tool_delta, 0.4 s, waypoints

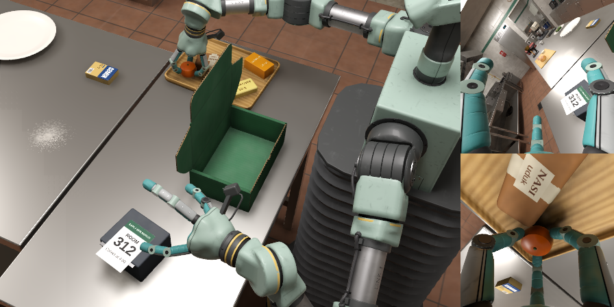R -97 1104 1266, -14 99 9, -7 8 -99, 47, tips 0 -32 146, 27 15 146, -28 16 146. L -101 830 559, -81 11 58, 58 31 75, 142, tips 0 82 147, 71 -41 147, -71 -41 147. Base. Camera 2019, 2 77 64, 100 -3 0

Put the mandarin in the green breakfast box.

R532498387501501507485t500511496i486493495m514492495 L500500500500500500500 B500500500
